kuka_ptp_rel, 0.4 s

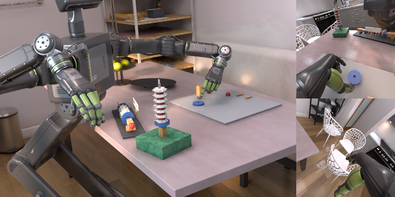R joints 93 112 -64 130 -95 84 -142, 299 -462 267, 0 0 -100, 94 -35 -1, 96, tips 15 -12 123, 21 106 124, 4 106 125, -13 107 122, -28 104 102. L joints 75 53 -83 48 124 -104 -81, 435 400 75, -43 -3 -90, -7 100 0, 44, tips 15 -7 124, 15 -87 126, 6 -43 75, -10 -40 66, -21 -39 59. Torso joints 334. Base. Camera 816 -1284 604, -35 89 -30, 93 35 -8

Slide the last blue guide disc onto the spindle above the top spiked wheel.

L: PTP_REL {A1 -1.90, A2 1.79, A3 0.28, A4 3.03, A5 0.17, A6 1.88, A7 0.06}
L: GRIP(43.3)
